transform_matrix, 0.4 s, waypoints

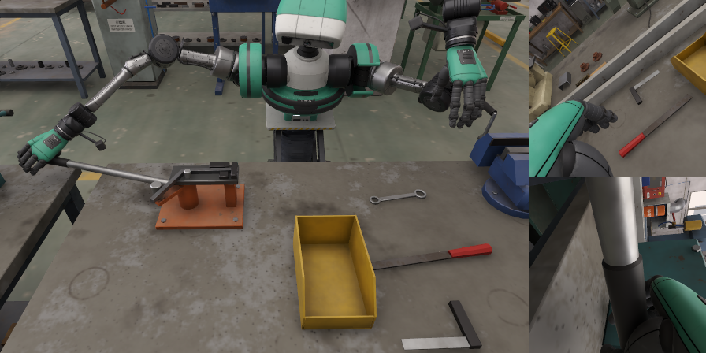R 426 -872 54, -4 -71 -70, 97 -21 15, 23, tips 15 26 124, 21 65 125, 4 64 125, -12 65 122, -28 67 109. L 565 267 327, 1 0 -100, -100 -1 -1, 96, tips 15 12 123, 21 -106 124, 4 -106 125, -13 -107 122, -28 -104 102. Camera 1270 -165 707, -77 1 -64, 1 100 0
right matrix: 0.251 0.967 -0.041 0.426 0.675 -0.206 -0.709 -0.872 -0.694 0.151 -0.704 0.054; gripper: 0.023; thumb: 0.015 0.026 0.124; index: 0.021 0.065 0.125; middle: 0.004 0.064 0.125; ring: -0.012 0.065 0.122; little: -0.028 0.067 0.109
left matrix: 0.007 -1.000 0.007 0.565 -1.000 -0.007 -0.003 0.267 0.003 -0.007 -1.000 0.327; gripper: 0.096; thumb: 0.015 0.012 0.123; index: 0.021 -0.106 0.124; middle: 0.004 -0.106 0.125; ring: -0.013 -0.107 0.122; little: -0.028 -0.104 0.102

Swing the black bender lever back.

right matrix: 0.256 0.964 -0.076 0.441 0.659 -0.232 -0.715 -0.870 -0.707 0.133 -0.694 0.055; gripper: 0.009; thumb: 0.018 0.054 0.117
left matrix: 0.007 -1.000 0.007 0.565 -1.000 -0.007 -0.004 0.266 0.004 -0.007 -1.000 0.326
